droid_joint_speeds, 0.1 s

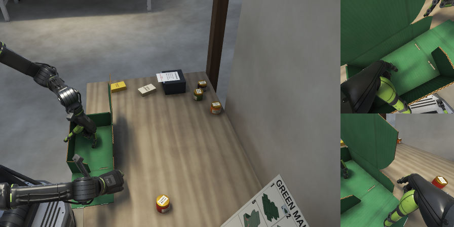R joints 57 32 -63 52 104 -53 -23, 589 -163 49, -26 40 -88, 85 53 -2, 73, tips 15 -17 121, 21 103 125, 5 40 64, -9 37 59, -21 38 54. L joints 37 20 -52 98 33 -93 70, 438 42 36, -36 -25 -90, -89 -18 41, 74, tips 15 21 120, 20 -95 126, 6 -40 64, -9 -38 58, -21 -37 55. Torso joints 446. Base. Camera 824 -827 989, -1 75 -67, 100 2 1

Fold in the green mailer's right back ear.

[-0.09, 0.38, -0.16, 0.76, -0.15, 0.20, 0.35, 0.24, 0.000, 0.000, 0.000, 0.000, 0.000, 0.000, 0.000, 0.000, 0.000, 0.000, 0.000, 0.000, 0.000, 0.000, 0.000, 0.00, 0.00, 0.00, 0.00, 0.00, -0.01, 0.00, 0.21, 0.000, 0.000, 0.000, 0.000, 0.000, 0.000, 0.000, 0.000, 0.000, 0.000, 0.000, 0.000, 0.000, 0.000, 0.000, -0.001, 0.000, 0.000, 0.00]
